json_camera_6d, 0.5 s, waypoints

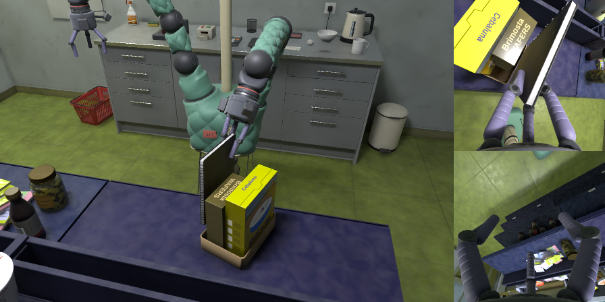R -504 -365 1262, 1 82 58, 98 10 -15, 102. L -1 2 892, -34 94 0, -77 -28 -58, 21. Camera 743, -1 -82 -57
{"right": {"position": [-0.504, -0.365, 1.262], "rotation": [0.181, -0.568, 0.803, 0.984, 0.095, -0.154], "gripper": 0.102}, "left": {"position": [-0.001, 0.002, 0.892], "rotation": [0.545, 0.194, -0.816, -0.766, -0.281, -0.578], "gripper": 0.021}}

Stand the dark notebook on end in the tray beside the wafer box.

{"right": {"position": [-0.504, -0.366, 1.263], "rotation": [0.180, -0.567, 0.804, 0.984, 0.095, -0.153], "gripper": 0.102}, "left": {"position": [0.007, 0.003, 0.885], "rotation": [0.514, 0.195, -0.835, -0.791, -0.270, -0.550], "gripper": 0.000}}
